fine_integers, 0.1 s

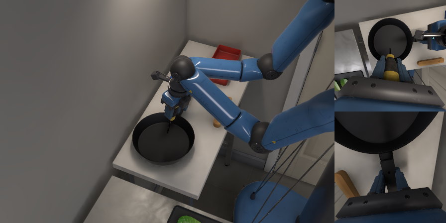R 536 -180 41, 1 0 -100, 96 -28 0, 30. L 548 8 222, 16 -7 -99, -60 -80 -3, 30. Camera 429 885 1279, 10 -64 -77, -99 -13 -2
53627,-18023,4144,25088,18891,105,2976,54758,845,22177,29509,-9790,2669,2979

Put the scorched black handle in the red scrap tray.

53647,-18020,4110,25022,18840,78,1977,54762,851,22171,29508,-9790,2670,2000
